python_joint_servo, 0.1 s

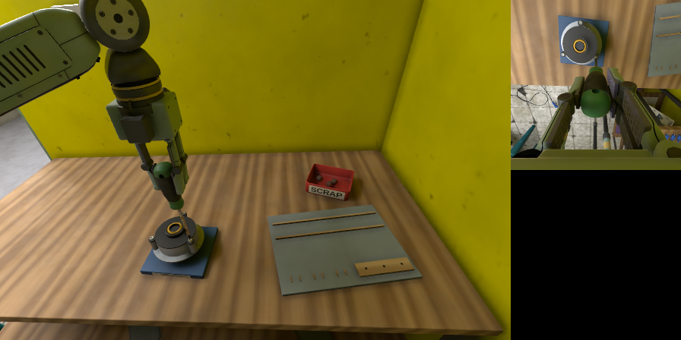R joints -74 116 64 102 58 107 -57, 627 108 252, 0 0 -100, 31 -95 0, 31. Torso joints 608. Base. Camera 359 -165 511, 75 30 -58, 33 -94 -6
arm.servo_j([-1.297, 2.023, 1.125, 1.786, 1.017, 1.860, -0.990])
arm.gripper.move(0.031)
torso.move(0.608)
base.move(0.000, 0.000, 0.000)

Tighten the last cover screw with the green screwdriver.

arm.servo_j([-1.300, 2.037, 1.134, 1.787, 1.006, 1.849, -1.483])
arm.gripper.move(0.022)
